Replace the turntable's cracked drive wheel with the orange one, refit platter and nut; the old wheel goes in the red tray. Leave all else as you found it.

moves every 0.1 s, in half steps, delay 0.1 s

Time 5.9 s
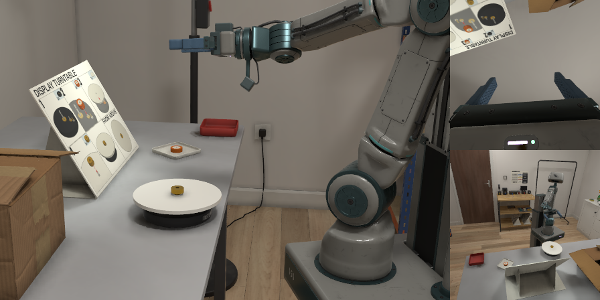C518 R477553588401507513486480403110e598525525

hold
B500500497
B501500491
B501500481
B502500470
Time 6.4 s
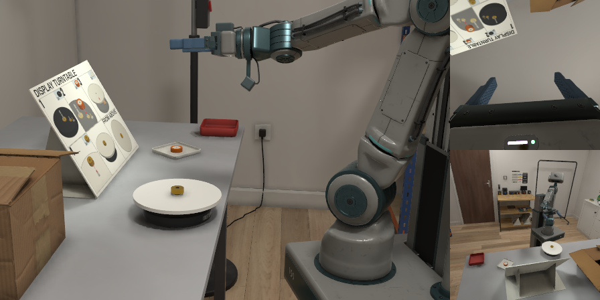C518 R478553590401507514485480403110e598525524

R502500502 B503500461
B503500453
B503500446
B504500439
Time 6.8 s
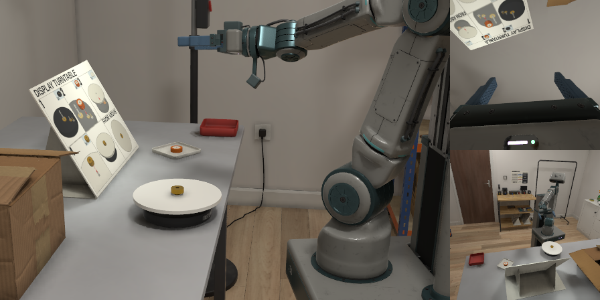C518 R482554601403507524475480405110e595525523

B505500433
B505500428
B505500424
B505500421
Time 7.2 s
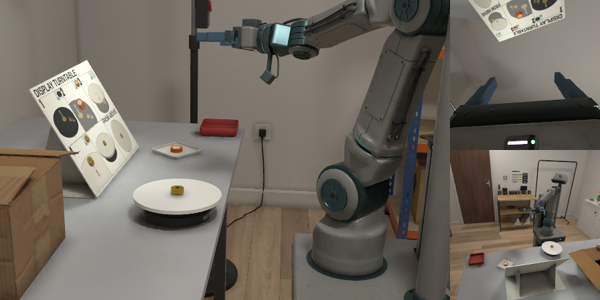C518 R494553620410507543456480412110e590525522

R500500502 B506500419
B506500418
B506500418
B505500419
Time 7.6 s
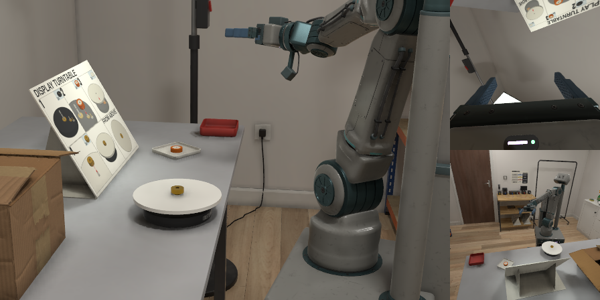C518 R516554642425507566434480427110e582525522

B505500422
B505500427
B505500432
B505500438
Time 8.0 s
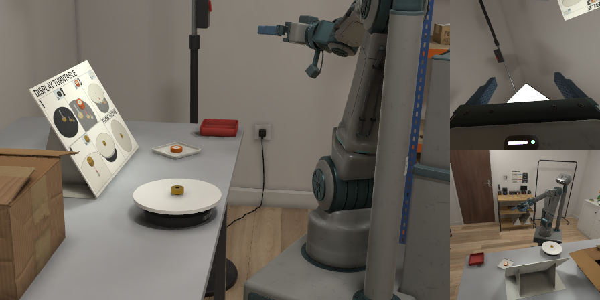C518 R539553655442507581420480444110e576525523

B504500444
B503500452
R500500498 B503500461
B502500471
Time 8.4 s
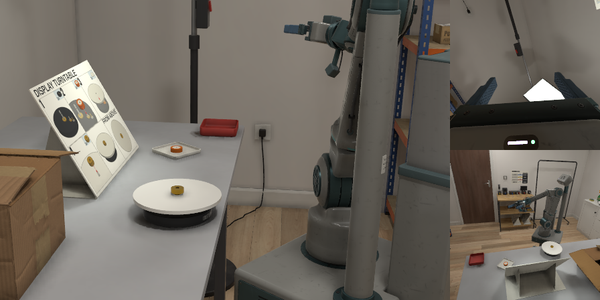C518 R557553661456507589412480458110e571525525

R498500500 B502500480
B501500489
R496500499
R498500500
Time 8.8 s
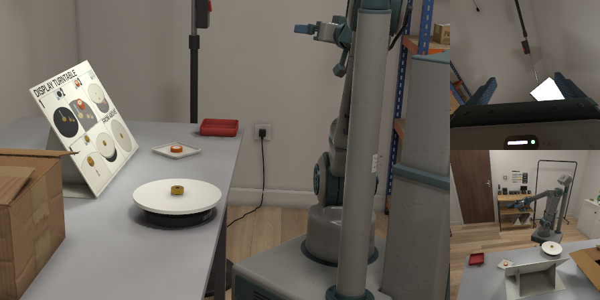C518 R562554662461507592409480463110e569525526

hold
hold
hold
R488506510492502513495
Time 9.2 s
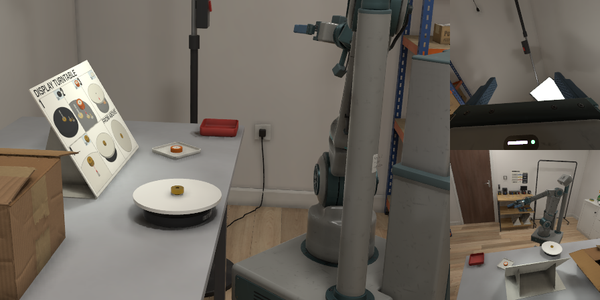C518 R562554662460507592409480462110e569525526

R472514522481506529484
R453526531469510544500
R438536535459512556489
R426544533453516563500
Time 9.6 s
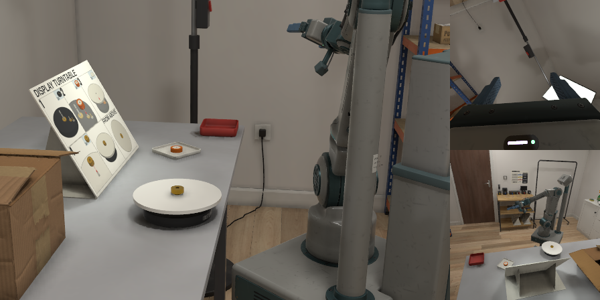C518 R554558667463513592417452473083e570524529

R421550526451518565489
R417552513449520563500
R412556504448522563488
R408560493446526560500
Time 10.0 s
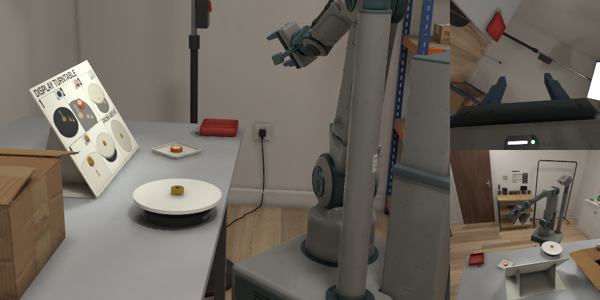C518 R537569672465530589449414509060e572522537

R406560483445528556489
R404560467443530554500
R404562454442532549497
R406560442442534543500
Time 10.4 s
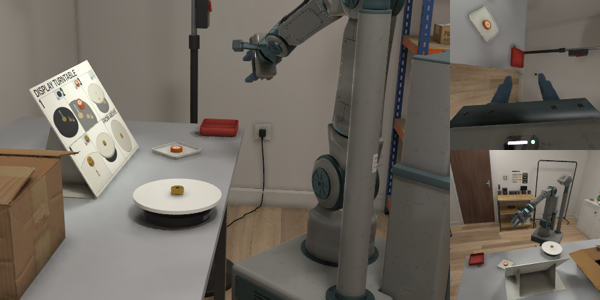C518 R519580669467548581489413548049e571521546

R412558431443536540500
R418554420444538534500
R423550413445538528500
R430550404448540522500
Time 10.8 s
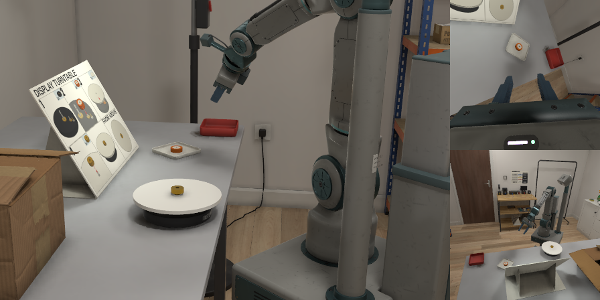C518 R497594652470572562535448578046e567520551

R439546399449540516500
R448544393452538511500
R455544390454538507500
R463546387457540503500
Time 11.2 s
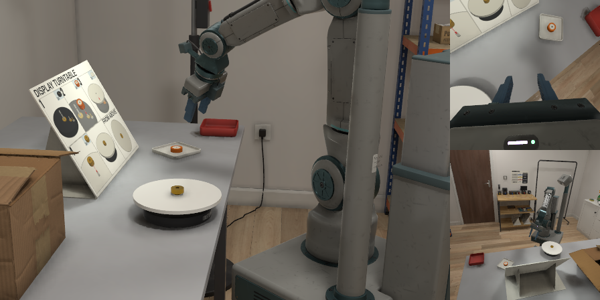C518 R485603632475587543560479577046e563520555

R469548388458538497500
R477550387460536494500
R485552388465536490500
R493556392470534487500
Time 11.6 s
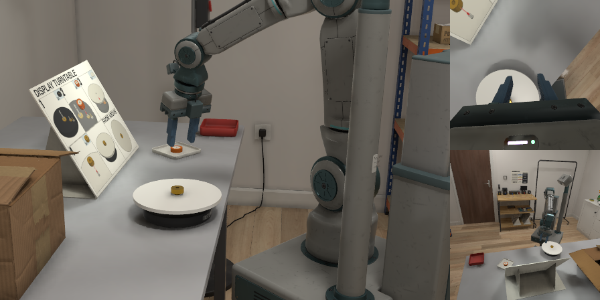C518 R478615604487598518582501557046e559521559

R497556402474530486500
R500546425480522489500
R502532450487514492500
R502516476493508495500
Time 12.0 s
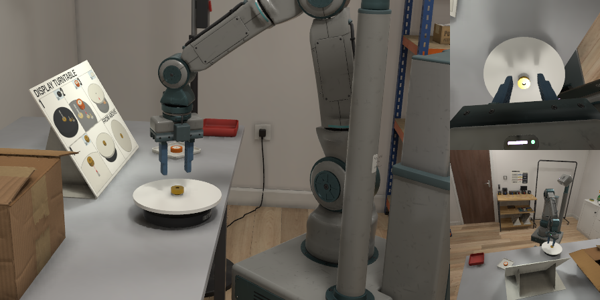C518 R477626585499600502592501539046e552522564

R501506494
hold
hold
hold
hold
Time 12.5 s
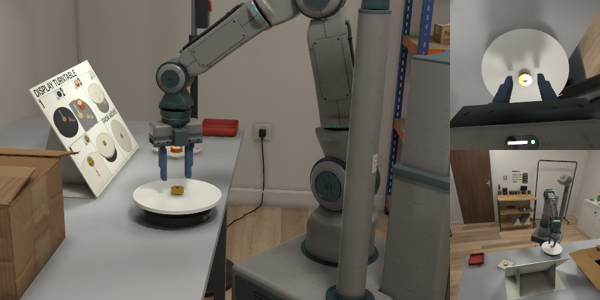C518 R477627583500600500593500537046e550522565

R504514490
R507528481498500500500
R505534483
R501530492
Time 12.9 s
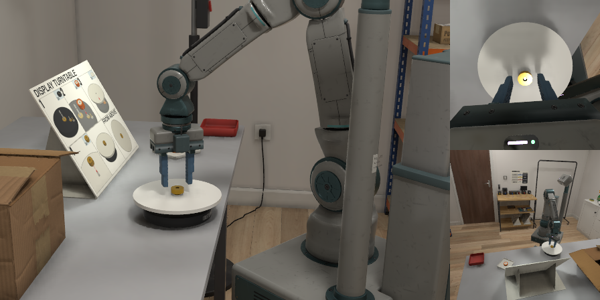C518 R478631580500600499593500536046e550522566

R500520498
hold
hold
R500498500500500500460
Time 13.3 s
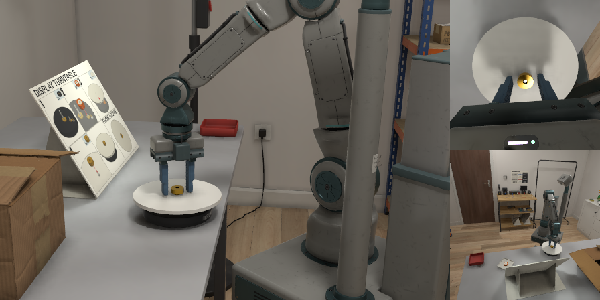C518 R478635580500600499593500537046e547523567

R500498500500500500460
R500500500500500500471
hold
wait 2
R500500500500452500500
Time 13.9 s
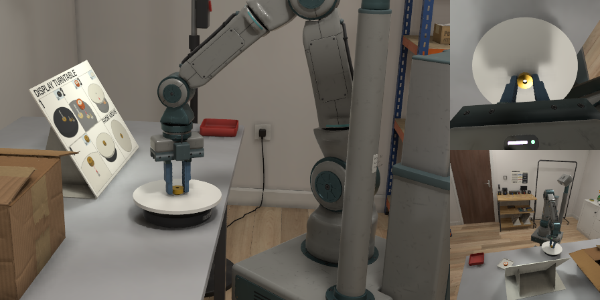C518 R479634580501600499593500536027e548523567

R500500500500404502500
R500500500500386502500
R500500500500386500500
R500500500500386500500
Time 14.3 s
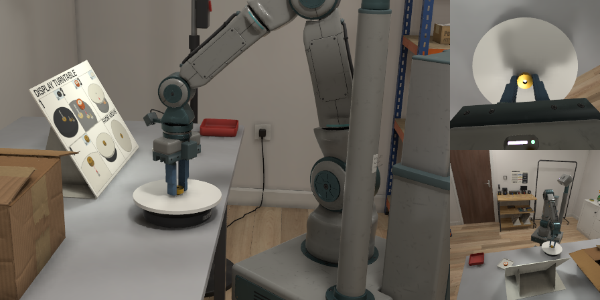C518 R479634580500600499550501587027e548523568

R500500500500386500500
R500500500500386500500
R500500500500388502500
R500500500500388502500
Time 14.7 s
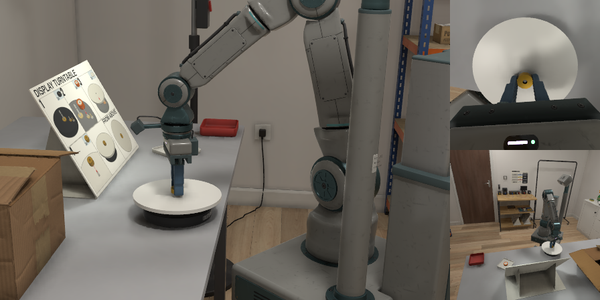C518 R479634580500600499467501594027e548523570

R500500500500386500500
R500500500500386500500
R500500500500386502500
R500500500500388502500
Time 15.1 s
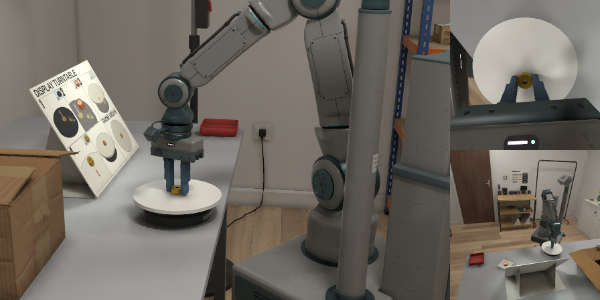C518 R479634580501600499411501546027e549523572

R500500500500388500500
R500500500500386500500
R500500500498386502500
R500500500498386502500
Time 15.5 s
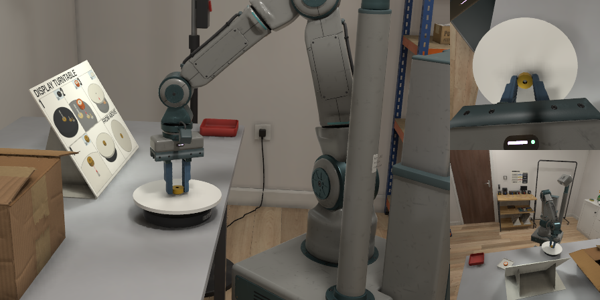C518 R479634580501600500407501463027e549524575

R500500500498388500500
R500500500498388500500e508514552
R500502500498394502500e512528589
R500500500498434502500e510526577
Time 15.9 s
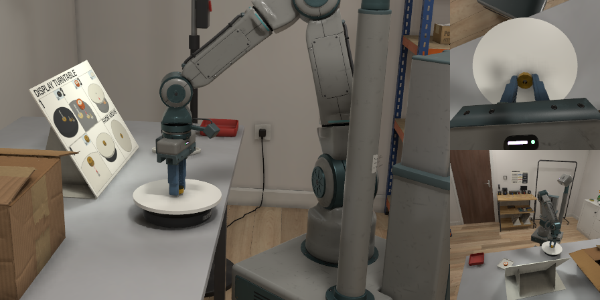C518 R478634580501600500477500403027e551526582

hold
hold
hold
R500500500500500500515
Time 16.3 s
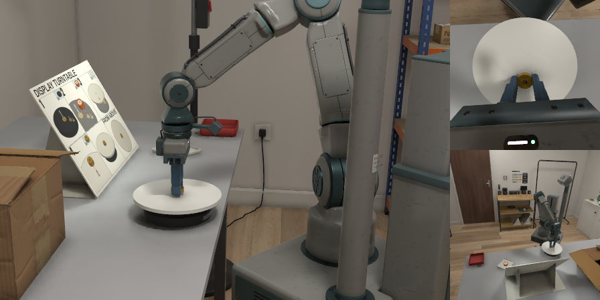C518 R478634580500600500496500400027e552529591

R500500500500500500511
hold
hold
R500500500498526500500e500504510
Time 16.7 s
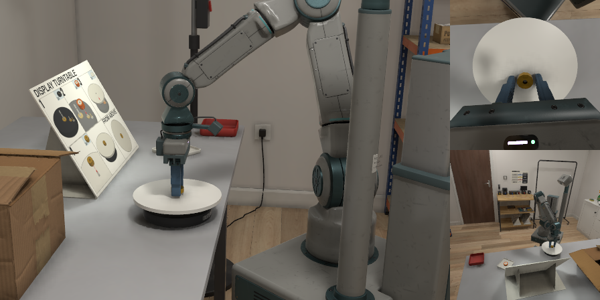C518 R478634580500600500496500400038e552529591

R500500500498570500500
R500500500500600500500
R501500496502610498500
R500500500500610498500
